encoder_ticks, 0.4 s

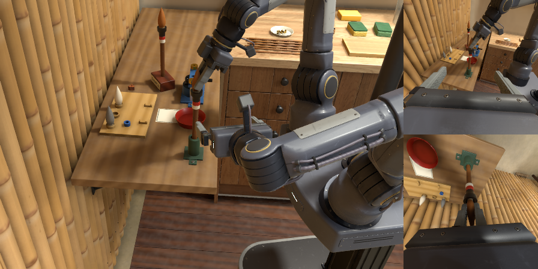R joints -31 0 -6 111 -31 51 27, 432 -136 255, 48 7 -87, -14 99 0, 16. L joints 17 9 7 97 49 84 72, 417 152 325, 5 -94 -33, -100 -5 -1, 110. Torso joints 502. Base. Camera 611 853 860, -16 -77 -61, -99 17 4
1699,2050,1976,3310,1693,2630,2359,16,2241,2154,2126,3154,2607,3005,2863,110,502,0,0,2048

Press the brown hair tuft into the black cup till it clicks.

1703,2060,1972,3310,1705,2638,2350,8,2240,2153,2127,3149,2607,3006,2869,110,500,0,0,2048
